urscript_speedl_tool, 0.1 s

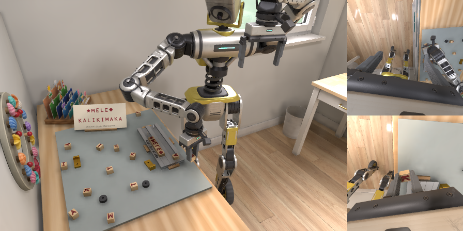R 78 689 762, 0 100 0, -74 -1 -68, 25. L 276 291 767, 0 100 0, -99 0 -16, 110. Base. Camera 766, 0 54 84, 100 0 0

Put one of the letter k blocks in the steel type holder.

speedl(in_tool([-0.059, -0.001, 0.006, -0.04, -0.02, -1.75]), a=5) # right
rq_move(253) # right
speedl(in_tool([0.000, 0.000, 0.000, 0.00, 0.00, 0.00]), a=5) # left
rq_move(0) # left
set_base([0.000, 0.000, 0.00])
